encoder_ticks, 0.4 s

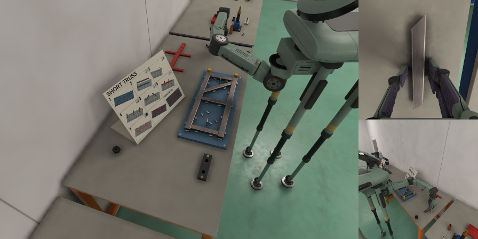R joints 31 102 90 79 78 92 -87, 425 -560 21, 0 0 -100, -38 -93 0, 45. Torso joints 573. Base. Camera 763 917 919, -2 -65 -76, -100 3 0
2396,3208,3073,2943,2940,3098,1055,45,573,0,0,2048

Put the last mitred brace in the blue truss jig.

2396,3208,3073,2943,2940,3098,1055,15,573,0,0,2048
